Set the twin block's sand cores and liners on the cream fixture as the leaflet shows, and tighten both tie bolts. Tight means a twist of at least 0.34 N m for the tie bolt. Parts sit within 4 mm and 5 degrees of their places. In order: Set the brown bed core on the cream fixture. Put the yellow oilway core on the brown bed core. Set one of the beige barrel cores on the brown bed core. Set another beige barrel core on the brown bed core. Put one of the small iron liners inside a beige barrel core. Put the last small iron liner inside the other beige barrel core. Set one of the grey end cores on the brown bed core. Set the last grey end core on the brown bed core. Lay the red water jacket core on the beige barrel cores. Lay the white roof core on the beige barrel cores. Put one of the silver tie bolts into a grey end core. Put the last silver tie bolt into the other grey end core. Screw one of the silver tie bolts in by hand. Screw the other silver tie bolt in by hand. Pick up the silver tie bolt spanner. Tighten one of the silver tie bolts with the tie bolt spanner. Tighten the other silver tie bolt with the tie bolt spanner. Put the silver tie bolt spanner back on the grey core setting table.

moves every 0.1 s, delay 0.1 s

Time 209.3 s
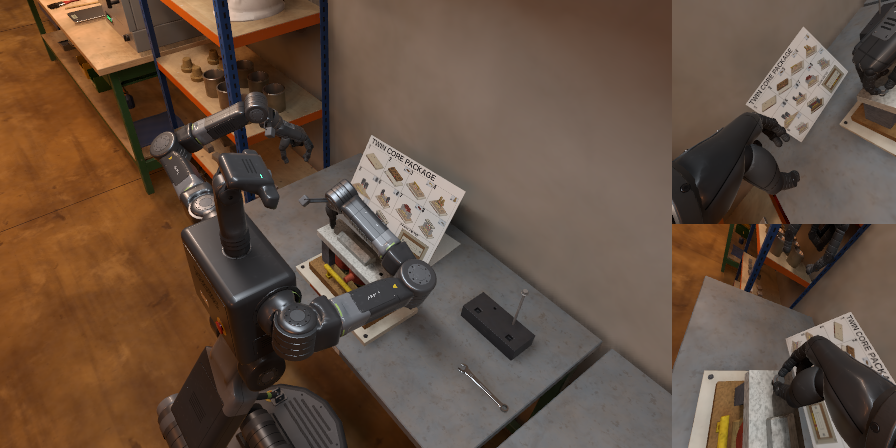C543 R495774546499600501489498599001t516536624i516559624m506545563r490543556l478542551e546746461 L466749595500600500404500472047t515484625i524422626m506423626r490460566l479461560e372733581

R500505499
R500505499
R500503499
R500499499
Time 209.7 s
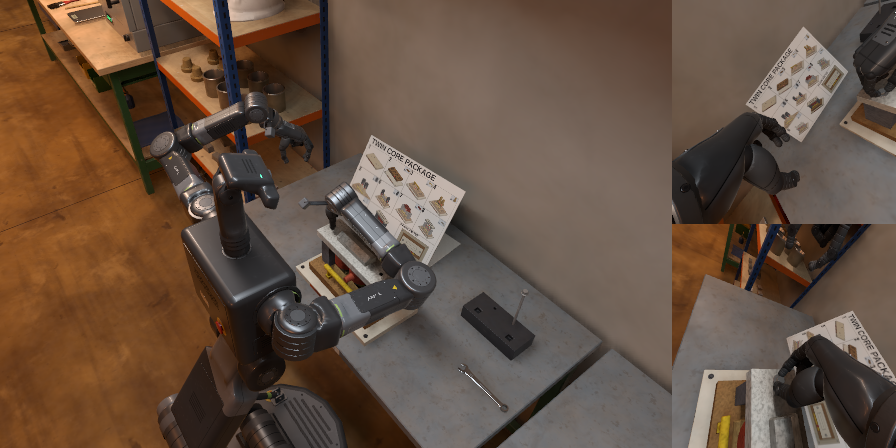C543 R495775547499600502489498599001t516536624i516559624m506545563r490543556l478542551e546747461 L466749595500600500404500472047t515484625i524422626m506423626r490460566l479461560e372733581

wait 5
Rt501507498i501493498
Rt500502500i500498500
Rt500499500i500501500
Rt500499500i500501500
Rt500498500i500502500
Rt500498500i500502500
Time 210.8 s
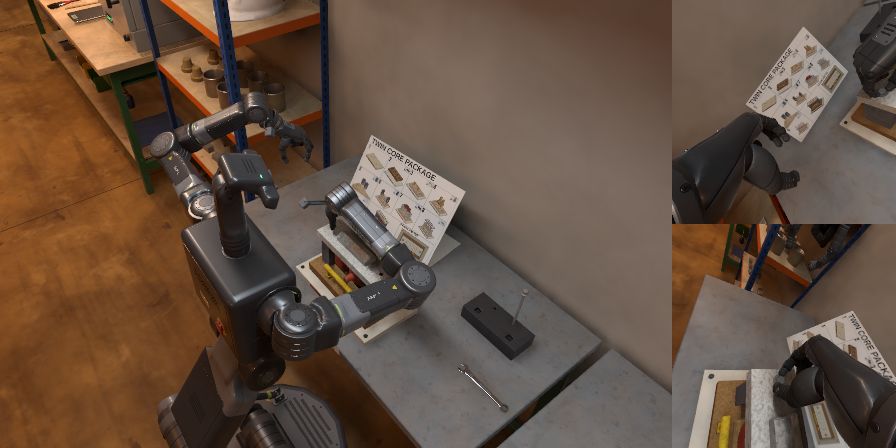C543 R495775547499600501489498599004t515534624i516561625m506545563r490543556l478542551e546747461 L466749595500600500404500472047t515484625i524422626m506423626r490460566l479461560e372733581

Rt500496500i500503500
Ri500502500
Ri500500499
Rt500497500i499501500m500498503r500498503l501498502
R501496498m500498505r500499503l501497503
